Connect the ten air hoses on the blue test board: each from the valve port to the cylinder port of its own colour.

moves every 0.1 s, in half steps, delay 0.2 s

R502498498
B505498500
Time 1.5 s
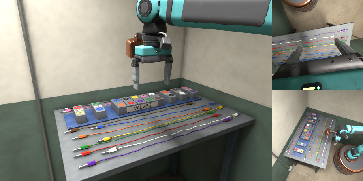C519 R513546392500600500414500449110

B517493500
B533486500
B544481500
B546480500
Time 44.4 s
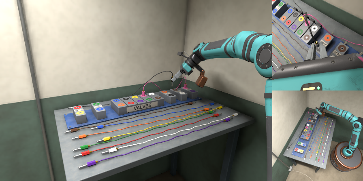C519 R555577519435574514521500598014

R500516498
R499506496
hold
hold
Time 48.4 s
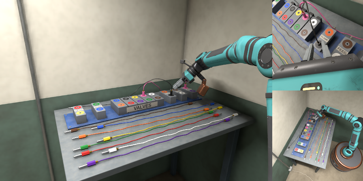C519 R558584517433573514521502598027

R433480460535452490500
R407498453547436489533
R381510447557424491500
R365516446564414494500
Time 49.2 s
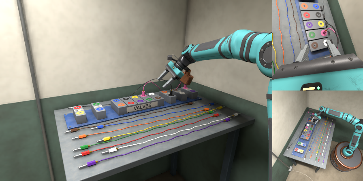C519 R533577504433574506458456580060

R338514465571406505500
R339516467569408507500
R338514471569410507500
R336516473568410509500
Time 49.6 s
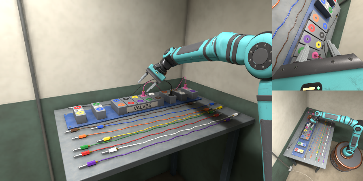C519 R505580497432573499428434522060

R335514478568412509500
R336514482568412511500
R337514486567414514500
R337514487565414516500
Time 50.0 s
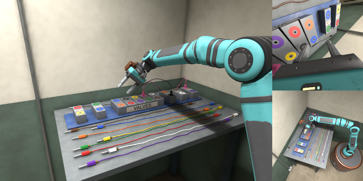C519 R477583492432573491438436455060

R339516493563418517500
R342514499561422517500
R351514505555428518500
R364518508550436520500
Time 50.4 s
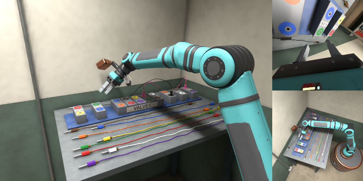C519 R449586490433572484477460411060

R381530510539448518500
R400540510529460518500
R423548513518474514500
R443550513510484510500
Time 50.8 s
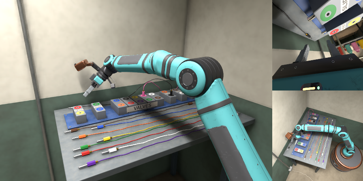C519 R425590491433571480518490402060

R465542510505492505500
R480528504
hold
R500502500
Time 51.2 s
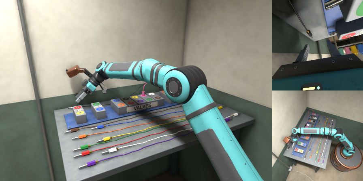C519 R413599493431569477532500405060

hold
hold
hold
hold
R507498503
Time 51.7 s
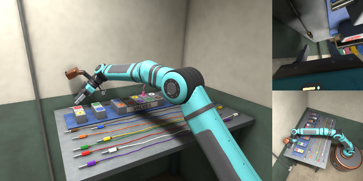C519 R412601493431569477532500405060

hold
hold
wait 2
R500504500500500502494
R496512499502500502500
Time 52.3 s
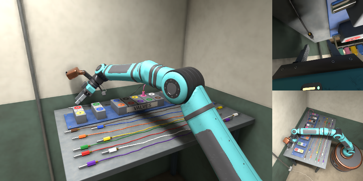C519 R412601494431569477532500405060

R494524499
R492530500504500501500
R492534502
R494534501
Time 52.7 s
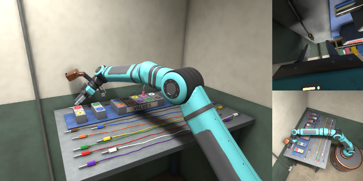C519 R411604494431568477532501405054

R496528499
R500520498500500502500
R500510498
hold
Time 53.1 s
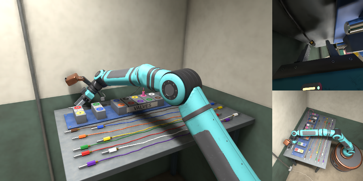C519 R410610494430568478532502405054

R502498500
hold
R504498499
R504498499498500498485
R504500499
R504500499496500499471
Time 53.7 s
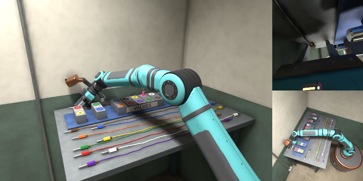C519 R410611494430568478532503405054

R504500499498500498500
R502502500
hold
hold
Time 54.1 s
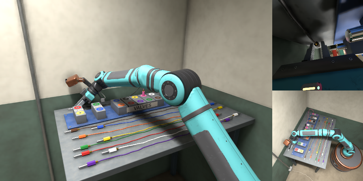C519 R410612494430568477532500405024

R502502500500500500476
hold
hold
hold
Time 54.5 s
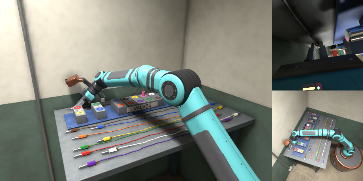C519 R410612494430568477532500405015

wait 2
R506494499502498498500
R512484497503494493500
R523462493505490487500
R533440491508484482500
R545426490511478477500
R554424494512474473500
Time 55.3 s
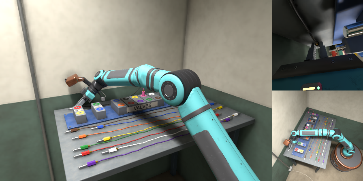C519 R411610494433571476534500406014

R559430499515472468500
R562436502517470467500
R564442504519470467500
R564446504520470469500
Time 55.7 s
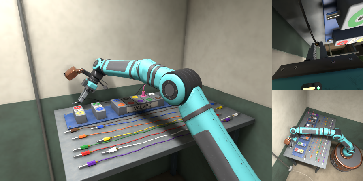C519 R419598492448581473547501412014

R565448506522470470500
R565450506522468470500
R565450506524468472500
R565452506524470472500
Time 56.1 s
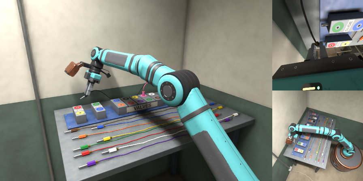C519 R430589493469592477562501422014

R565454506527470473500
R565456506529470475500
R565458508530468477500
R565460508530470479500
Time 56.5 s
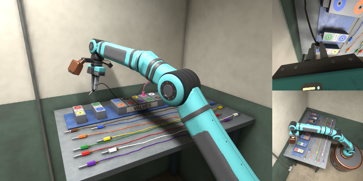C519 R441581495488598487575500434014

R565462508531470481500
R563464508532470480500
R563466506533470482500
R561468509535470484500
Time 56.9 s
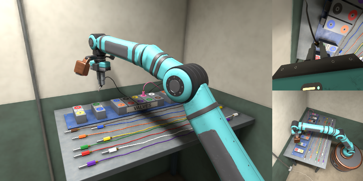C519 R452575496502600504586500449014

R561472509534470486500
R561472509534470488500
R561474509535470490500
R561474509537470492500
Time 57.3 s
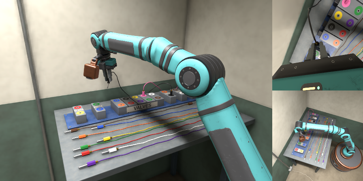C519 R461570498509597522593500464014

R561474509538470494500
R561476509538470496500
R559480509536472496500
R557490508533472499500
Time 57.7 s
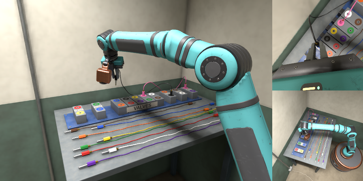C519 R472566500508588546599500483014

R546512504526478498500
R535536502520482500500
R521560501512490499500
R511572502506494501500
